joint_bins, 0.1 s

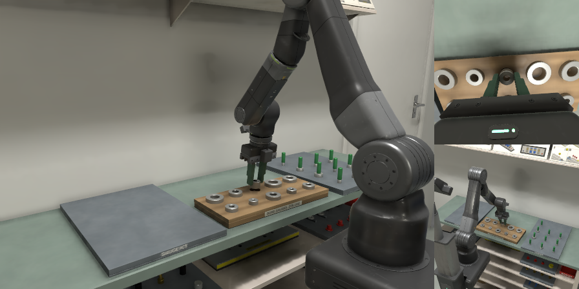R joints 2 38 102 -1 32 4, 507 -85 60, 14 -1 -99, -9 -100 0, 33. Torso joints 501. Base. Camera -213 694 420, 74 -64 -23, -65 -76 0

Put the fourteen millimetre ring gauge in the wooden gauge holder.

128 129 128 128 127 128 46 128 128 128 128
